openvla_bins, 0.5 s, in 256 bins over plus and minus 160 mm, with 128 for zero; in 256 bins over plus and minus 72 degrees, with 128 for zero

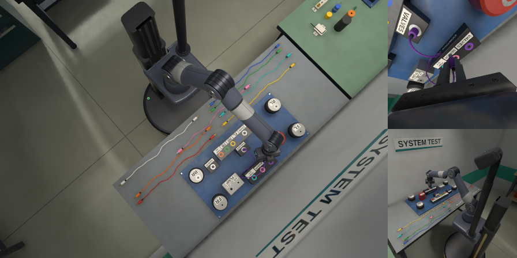R 353 154 1221, 7 47 88, 98 -19 2, 15. Base. Camera 1370, 0 -14 -99

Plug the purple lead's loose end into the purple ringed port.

173 131 148 106 133 158 0 128 128 128
